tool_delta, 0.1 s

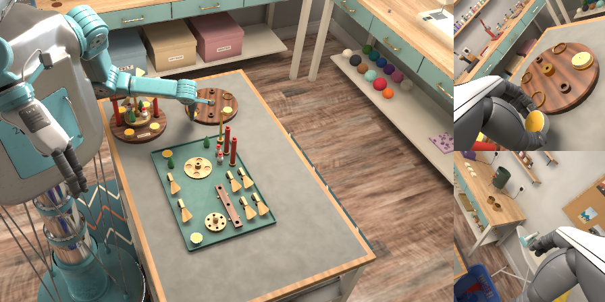R -266 593 500, 0 100 0, 71 0 -71, 96, tips 15 -12 123, 21 106 124, 4 106 125. L -86 1129 1254, 0 100 -1, 5 -1 -100, 32, tips 15 -23 125, 24 -71 125, 7 -70 125. Base. Camera 1208, 3 73 68, 100 -4 0

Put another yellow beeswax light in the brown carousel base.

R500500500 L502480497500500480485t501493498i500504499m500504499 B500500500
